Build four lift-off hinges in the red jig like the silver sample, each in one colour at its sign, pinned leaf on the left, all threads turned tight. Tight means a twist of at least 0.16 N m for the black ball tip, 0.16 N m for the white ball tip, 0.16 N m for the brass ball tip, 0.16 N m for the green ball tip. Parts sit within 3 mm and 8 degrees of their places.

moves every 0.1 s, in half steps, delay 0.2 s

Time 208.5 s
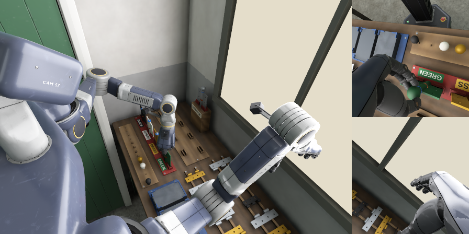C541 R580622344500600500584500554096t515488623i521606624m504606625r487607622l472604602e525638320 L491690416516591537535459584020t515474624i524440625m507439625r490457556l478458551e424614437

L504498498500442500500t500503500i500496500m500497500e496506499
L505500496500414500500t500504500i500496500m500496500
L507500498500396500500i500492500m500492500r500501502l500502504e484504501
L508498499500388500500t500499500m500494500r500502506l500501503
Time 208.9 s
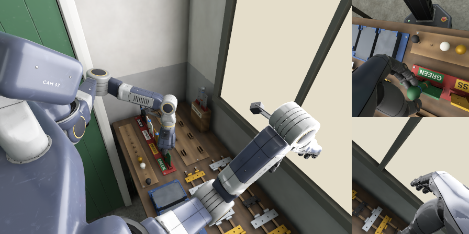C541 R580622344500600500584500554096t515488623i521606624m504606625r487607622l472604602e525638320 L491690416504591541510459591026t515477624i524437625m507436626r490457556l478458551e423615436

L507498500500386500500i499496500m500497500r500501504l501502505
L507498500501386498500l501501503e480500500
L505498504501386498500r500500502
L504498505500386500500l500500502e484494501
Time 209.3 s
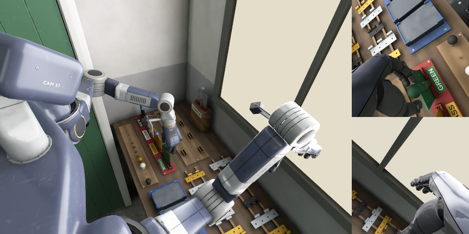C541 R580622344500600500584500554096t515488623i521606624m504606625r487607622l472604602e525638320 L492690417470591527432459561032t515477624i524430625m507429626r490459561l479461556e418616436

L501500506500386500500r500500502
L501498506501386498500r500500502l500500502e490500500
L498500506500386500500r500500502
L495498506500386500500r500500502l501500502e498508499
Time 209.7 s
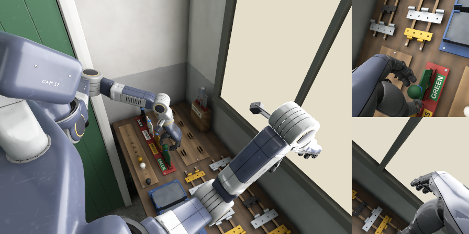C541 R580622344500600500584500554096t515488623i521606624m504606625r487607622l472604602e525638320 L492690417459591500409459499032t515476624i523430625m507429626r490459563l478461557e415615436

L495498504500386500500e503508500
L492498504500386500500r500501501
L493498502500386500500r500501501e512522497
L492498501500386500500
